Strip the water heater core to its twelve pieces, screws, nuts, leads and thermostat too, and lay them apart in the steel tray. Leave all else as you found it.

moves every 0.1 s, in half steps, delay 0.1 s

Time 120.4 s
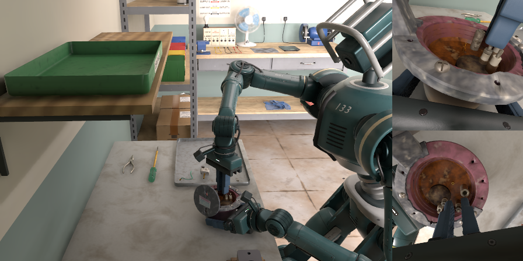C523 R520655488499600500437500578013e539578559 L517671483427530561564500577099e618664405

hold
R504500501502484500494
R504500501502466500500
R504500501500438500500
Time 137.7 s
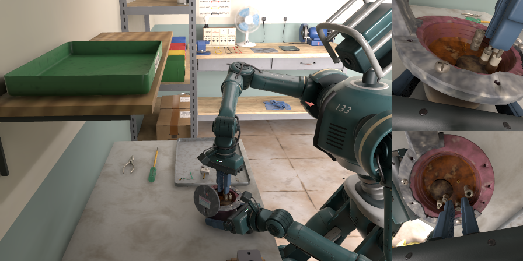C523 R521655488500600500431500572012e539579558 L516671482427530561564500577099e618665406

hold
R502500501500502500500
hold
hold
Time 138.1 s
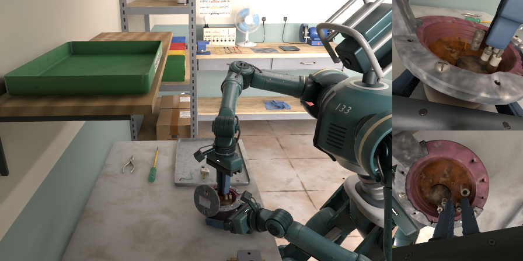C523 R521655488500600500437500578012e539579559 L517671483427530561564500577099e617665405

R500500502500486500488
R502500501500466500500
R502500500502440500500
R504500499502416500500e500502498
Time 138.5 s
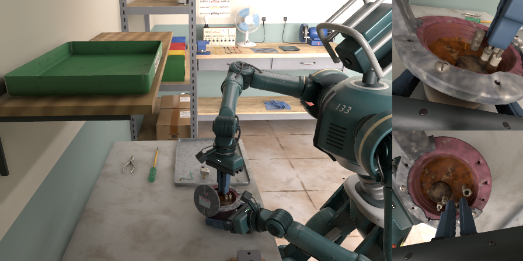C523 R521655488500600499424500565008e539579559 L517671483427530561564500577099e618665406

R504500499500404500500
R502498501500410500500
R500494502500444502500
R499490502
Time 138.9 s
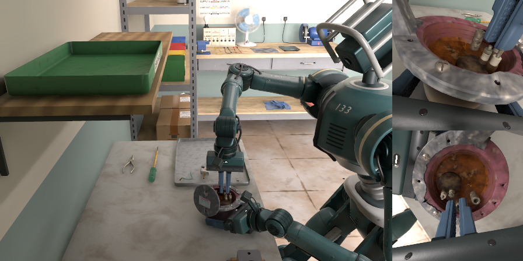C523 R522655488500600500400500505007e539581559 L516671483427530561564500577099e618665406

hold
R499492502
hold
hold
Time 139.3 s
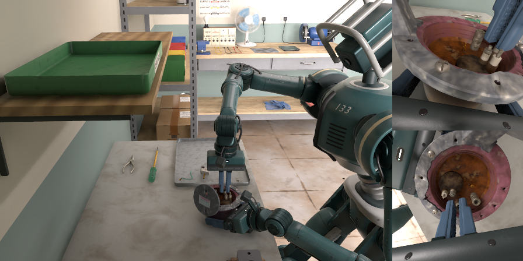C523 R522655488500600500400500501007e539581559 L516670483427529561564499577099e617665406

R498500500502516500510
R496504501502534500505
R498504500500562500500
R498502500500586500500
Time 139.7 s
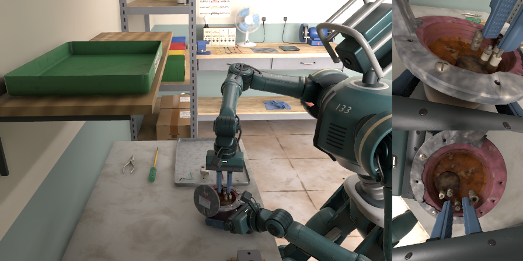C523 R521655488500600500402500519013e539581559 L516671482427530561564500577099e618665406

R496500501500596500500
R496500499500590500500e502484493
R498500500500556500500
hold
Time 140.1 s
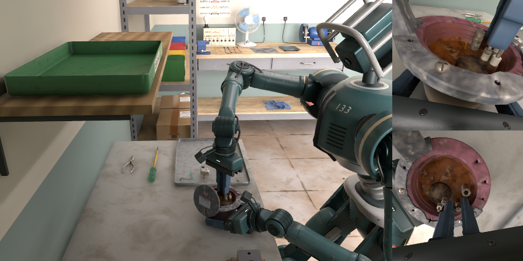C523 R521655488500600500434499575012e539579558 L517671482427530561564500577099e618665406

R502500501500502500500
hold
R500500500500498500488
R502500500500486500500
R502500501500468500500
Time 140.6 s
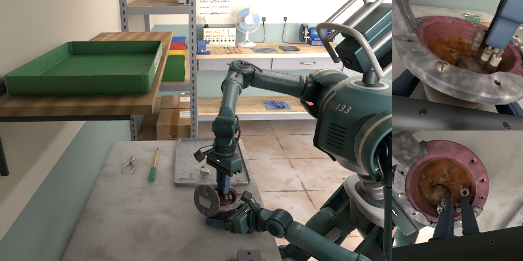C523 R521655488499600500437499577009e539578558 L517671483427530561564500577099e617665405

R504500501500440500500
R504500501500414500500
R504500501502404500500
R502498501502410500500
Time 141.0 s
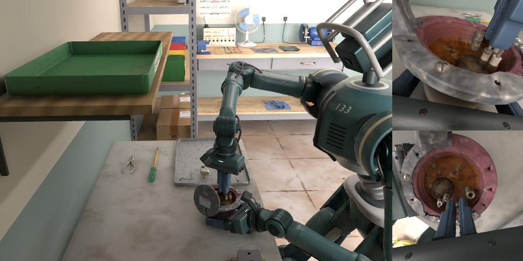C523 R522655488499600499406500535007e539580559 L517671483427530561564500577099e618665406

R500494502500444500500
R499492502500480500500
R499492502
hold
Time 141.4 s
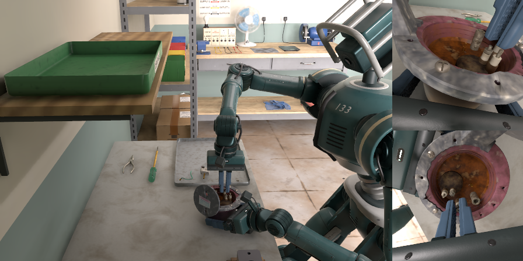C523 R522654488500600499400500502007e539581559 L516671483427530561564500577099e618665406

hold
hold
R500484500
R500468500
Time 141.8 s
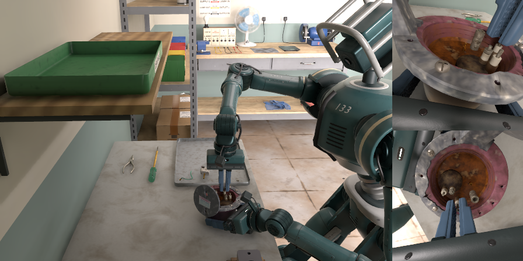C523 R522654488500600500400500502007e539580560 L516671482427530561564500577099e618665406

R502464500
R502468500
R500480500
hold
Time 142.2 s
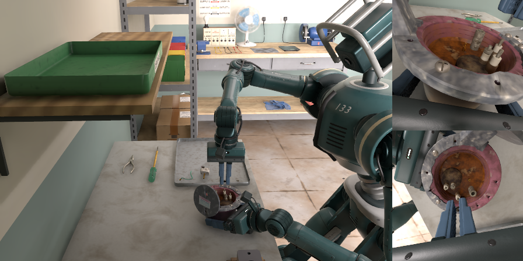C523 R522647488500600500400500502007e540577560 L516671482427530561564500577099e618665406

hold
hold
R507498519500506500500
R513494544500514500500e510484541
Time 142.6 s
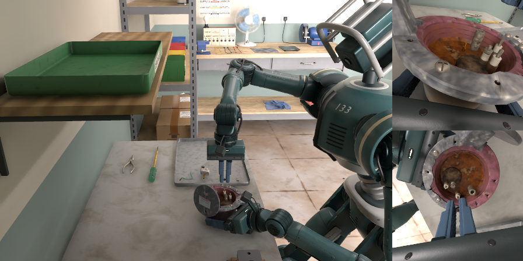C523 R522646488500600500400500502007e540577560 L516671482427530561564500577099e618665406

R520492571500524500500
R525494591500532500500
R529504608500540500500
R533518615502544500500
